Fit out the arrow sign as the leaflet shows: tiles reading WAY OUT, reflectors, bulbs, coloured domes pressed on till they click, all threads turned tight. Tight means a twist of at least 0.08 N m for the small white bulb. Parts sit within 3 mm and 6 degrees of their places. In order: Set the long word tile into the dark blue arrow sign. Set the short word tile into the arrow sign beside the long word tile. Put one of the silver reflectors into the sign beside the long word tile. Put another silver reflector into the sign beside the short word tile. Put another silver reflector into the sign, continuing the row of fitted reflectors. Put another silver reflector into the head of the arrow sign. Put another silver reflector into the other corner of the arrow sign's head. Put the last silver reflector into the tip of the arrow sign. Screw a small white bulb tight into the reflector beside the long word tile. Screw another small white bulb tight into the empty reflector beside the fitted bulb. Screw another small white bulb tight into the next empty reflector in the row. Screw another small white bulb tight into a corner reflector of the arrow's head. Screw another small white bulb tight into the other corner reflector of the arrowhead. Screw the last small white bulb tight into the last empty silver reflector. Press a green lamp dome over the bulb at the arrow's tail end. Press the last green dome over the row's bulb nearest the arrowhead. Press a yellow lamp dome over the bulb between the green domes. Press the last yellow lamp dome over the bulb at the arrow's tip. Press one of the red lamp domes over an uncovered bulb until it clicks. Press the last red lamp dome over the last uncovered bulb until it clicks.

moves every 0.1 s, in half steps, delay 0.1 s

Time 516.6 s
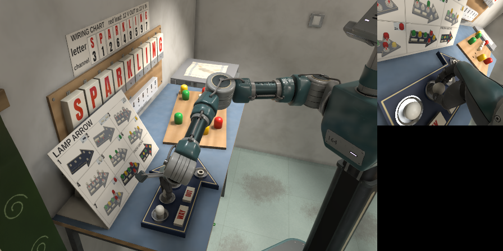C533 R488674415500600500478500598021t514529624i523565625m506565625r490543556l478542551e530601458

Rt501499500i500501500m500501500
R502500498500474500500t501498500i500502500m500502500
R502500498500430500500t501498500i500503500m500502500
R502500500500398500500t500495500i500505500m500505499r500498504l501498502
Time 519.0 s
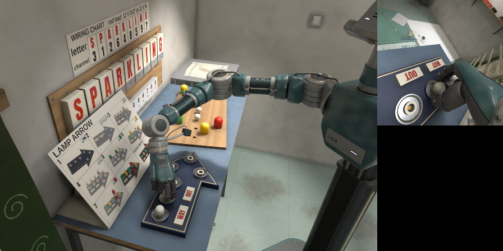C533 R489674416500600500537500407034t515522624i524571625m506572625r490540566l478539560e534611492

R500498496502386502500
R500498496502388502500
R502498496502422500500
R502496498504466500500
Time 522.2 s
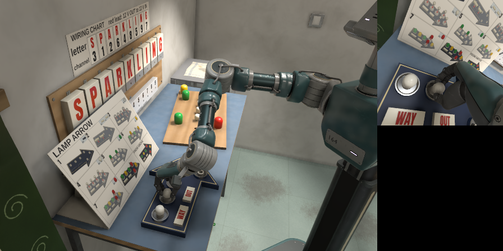C533 R489675415500600499420500559019t513530624i524564625m506564625r490542556l478542551e531596475

R500498496500616498500t506530488m499486494r500501500
R500498498500592498500t504517495i498492498m500492497
R502498498500546498500t501501500i500499500m500499500r500499500
R502498498500510500500t500499500i500501500m501500500r500499500
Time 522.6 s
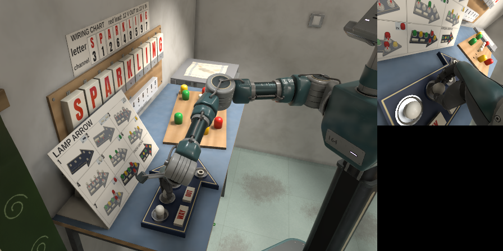C533 R488675415500600500478500597019t512530624i524564625m506564625r490543556l478542551e530602458

Rt501499500i500501500m500501500
R502500496500480500500t501499500i500502500m500502500
R502502496500440498500t501498500i500503500m500502500e499472550
R504500498500408500500t501494500i500506500m500506499r500499502l500499501
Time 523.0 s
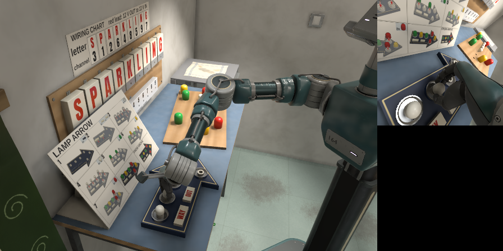C533 R488675415499600500468500595024t513528624i524566625m506567626r490542556l478542551e530602458

R506500500500396500500t501494500m500506499r500499506l500500503
R506500500502394500500t502496500m500503500l500499504e506480595
R504502500502396500500
R504500500500396500500r500500502l501498504e517482599
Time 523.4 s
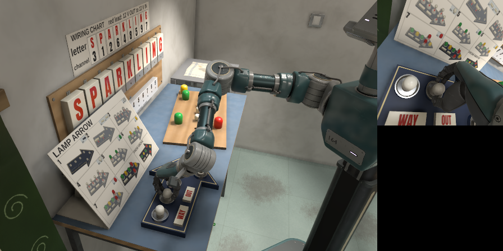C533 R489675415500600500412500547036t514522624i524572625m506573625r490541562l478541555e530596473

R504502502500394500500r500500502
R504500502500396502500r500500502l501499503
R502500502500398502500r500500502l500500502e528498586
R500500500500406500500r500500502e524488562
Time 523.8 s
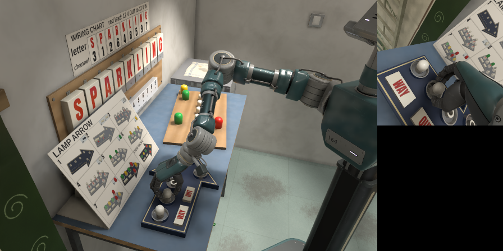C533 R489675415500600501404500473036t515522624i524572625m506572625r490541564l479539559e534594491

R498500500500424500500e517484539
R498500500498440500500
R498500502498448500500
R500500500500448500500
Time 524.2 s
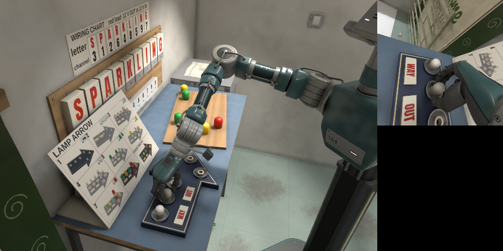C533 R489675415500600500431500428036t515522624i524572625m506572625r490541566l478539559e537591498

R500500498500448500500e505534520
R502500496500446500500e504562524
R502504500500446500500e505574522
R504502500500438500500
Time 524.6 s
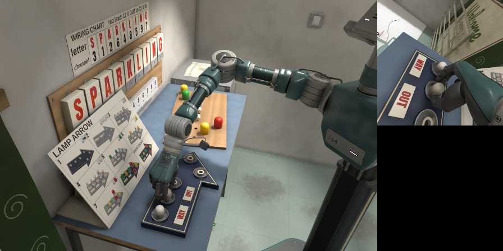C533 R489675416500600500463500407036t515522624i524572625m506572625r490541566l478539559e537596500

R504502498500424500500e499576490
R502500496500412500500
R502504500500404500500
R500498498500398502500
